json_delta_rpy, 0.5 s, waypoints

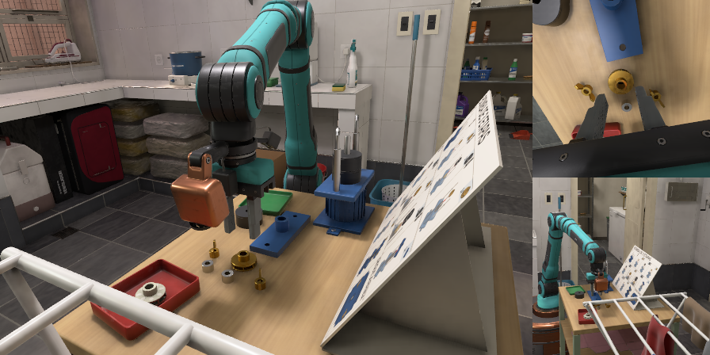R 815 -41 873, 0 1 -100, 32 95 0, 39. Camera 1333 107 1170, -91 -18 -36, -18 98 -5

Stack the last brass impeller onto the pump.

{"arm": {"position": {"x": 1.5, "y": -0.1, "z": -49.0}, "rotation": {"roll": -0.2, "pitch": -0.2, "yaw": 0.0}}}
